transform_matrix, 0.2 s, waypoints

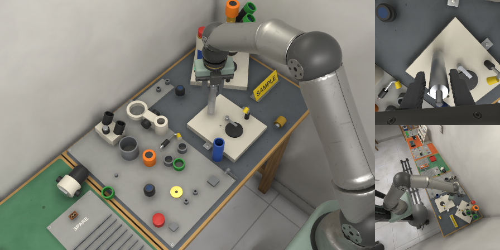R 587 -135 136, 0 -1 -100, -67 -75 1, 34. Base. Camera 113 512 1118, 37 -42 -83, -74 -67 1
matrix: 0.746 -0.666 -0.005 0.587 -0.666 -0.746 -0.005 -0.135 0.000 0.007 -1.000 0.136; gripper: 0.034
base: 0.000 0.000 0.000

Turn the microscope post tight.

matrix: 0.967 -0.254 -0.001 0.587 -0.254 -0.967 0.002 -0.135 -0.001 -0.001 -1.000 0.135
